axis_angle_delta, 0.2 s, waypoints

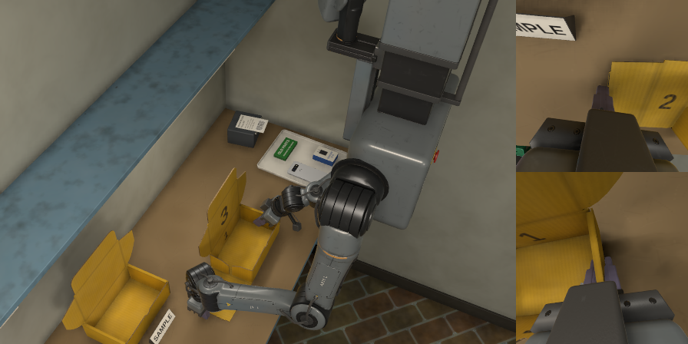R 390 -95 26, 55 1 -83, 2 -100 -1, 13. L 394 297 12, 0 1 -100, -11 -99 -1, 0. Base. Camera -88 1005 1603, 27 -61 -74, -91 -42 2

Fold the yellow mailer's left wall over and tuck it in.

right position: 0.0 0.0 -0.7; rotation: 0.13 -0.99 -0.08 1.8; gripper: 0.4
left position: 0.0 -0.6 0.0; rotation: -0.13 -0.97 0.19 1.3
base: 0.0 0.0 0.0
